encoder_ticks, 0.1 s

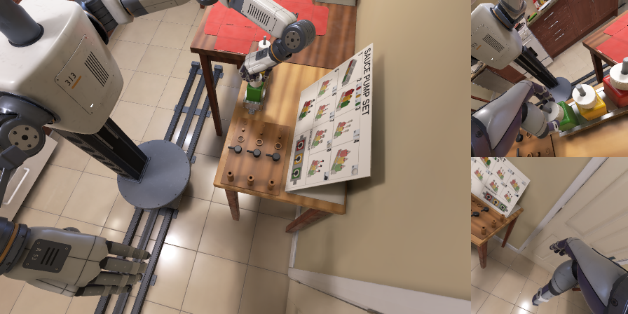R joints 17 111 13 114 105 -74 28, 431 -396 1193, 0 0 -100, 100 0 0, 96, tips 15 -12 123, 21 106 124, 4 106 125, -13 107 122, -28 104 102. L joints 101 22 -112 52 129 -115 -144, 570 216 985, -2 3 -100, 100 8 -2, 36, tips 14 -19 124, 24 -70 126, 6 -70 125, -10 -43 56, -22 -42 51. Torso joints 655. Base. Camera 656 -356 1626, -12 38 -92, 97 23 -3
2237,3314,2196,3345,3246,1201,2367,96,15,-12,123,21,106,124,4,106,125,-13,107,122,-28,104,102,3202,2293,770,2645,3517,735,409,36,14,-19,124,24,-70,126,6,-70,125,-10,-43,56,-22,-42,51,655,0,0,2048

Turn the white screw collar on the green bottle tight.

2235,3315,2197,3344,3246,1202,2367,96,15,-12,123,21,106,124,4,106,125,-13,107,122,-28,104,102,3201,2291,769,2642,3514,735,409,21,14,-31,122,23,-61,124,6,-65,123,-10,-42,56,-22,-42,51,655,0,0,2048
